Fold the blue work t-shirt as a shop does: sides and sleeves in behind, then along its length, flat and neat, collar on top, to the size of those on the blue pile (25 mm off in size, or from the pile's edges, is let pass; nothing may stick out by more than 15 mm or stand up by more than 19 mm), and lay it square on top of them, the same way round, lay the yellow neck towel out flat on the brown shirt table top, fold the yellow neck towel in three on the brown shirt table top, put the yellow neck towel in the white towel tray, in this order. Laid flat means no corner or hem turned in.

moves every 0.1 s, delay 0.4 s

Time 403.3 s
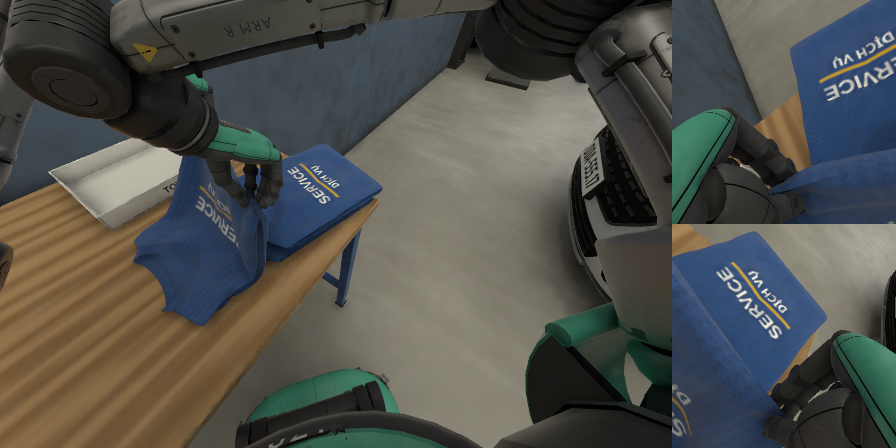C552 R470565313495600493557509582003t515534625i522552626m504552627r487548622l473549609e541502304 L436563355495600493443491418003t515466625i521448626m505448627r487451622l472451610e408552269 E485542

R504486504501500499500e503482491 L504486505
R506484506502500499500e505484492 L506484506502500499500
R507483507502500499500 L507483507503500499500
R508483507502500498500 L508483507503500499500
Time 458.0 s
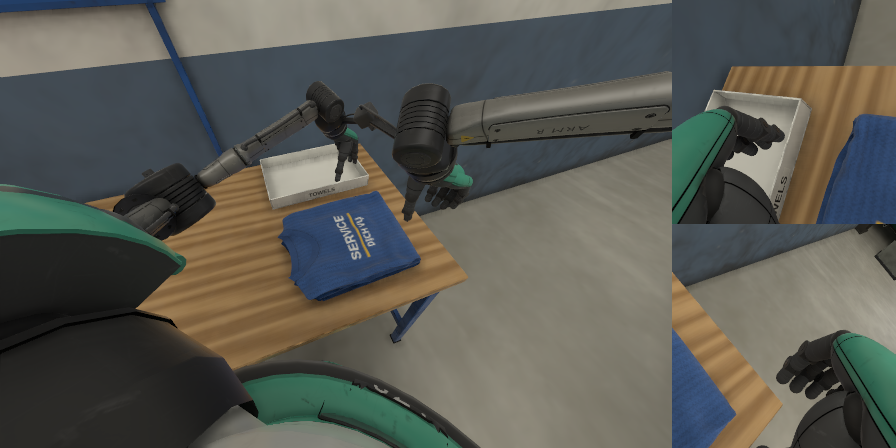C550 R540580325500600500578500562056t515511624i521582625m504582625r488583622l472584609e588506264 L505600385496599487466487407096t515512623i521396625m504394625r488393622l472395602e432566317 E525548

L492514494494485500500
L492515495495484500500
L493516495495484501500
L494519496494484501500e504503499
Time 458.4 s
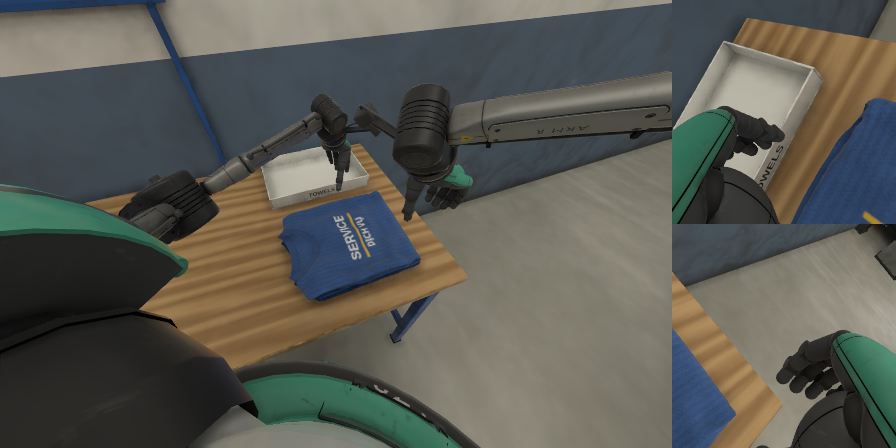C550 R540580325500600500578500562056t515511624i521582625m504582625r488583622l472584609e588506264 L502607382499598479489479403096t515512623i521396625m504394625r488393622l472395602e433569316 E525548

L496521497494485500500
L498524498495486500500
L500527498496488500500
L502525498497491499500
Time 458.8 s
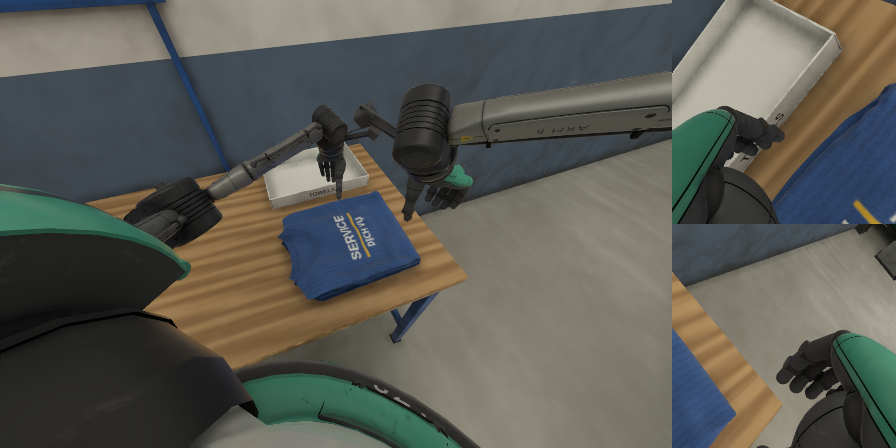C550 R540580325500600500578500562056t515511624i521582625m504582625r488583622l472584609e588506264 L499614380505596471512471405096t515512623i521396625m504394625r488393622l472395602e434571315 E525548

L502521498498494499500
L502512499
hold
hold
